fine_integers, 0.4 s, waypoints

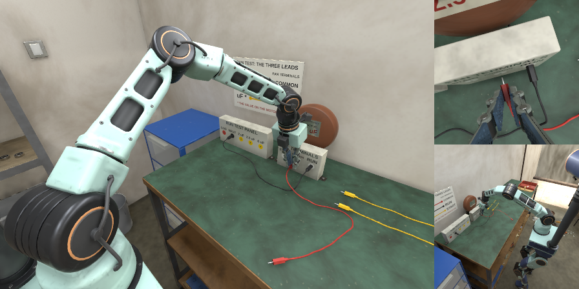R 693 -24 72, 29 -1 -96, 0 -100 1, 13. Base. Camera 47 -326 558, 58 64 -50, 71 -70 -7
69279,-2444,7165,31011,-9,4640,1341,0,0,0

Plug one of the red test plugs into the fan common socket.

70221,-2383,7234,31009,-13,4635,0,-1,0,0
